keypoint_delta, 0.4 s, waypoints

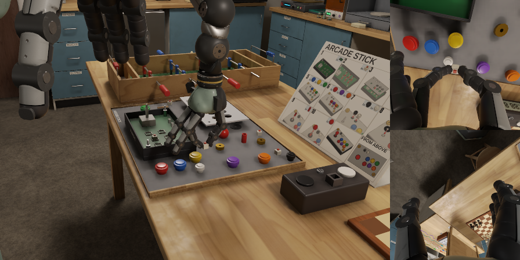R -93 90 309, 0 100 0, 23 0 97, 126, tips 0 -75 145, 23 74 147, 0 74 147, -23 74 147. L 34 418 801, -4 100 -2, 89 4 45, 8, tips 0 14 144, 23 -90 139, 0 -12 146, -23 -90 139. Base. Camera 507, 1 44 90, 100 -2 0

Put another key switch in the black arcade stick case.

R500500501500499500500499500 L421495553491499496505500505t500486494i500507504m500523489r500508504 B500500500
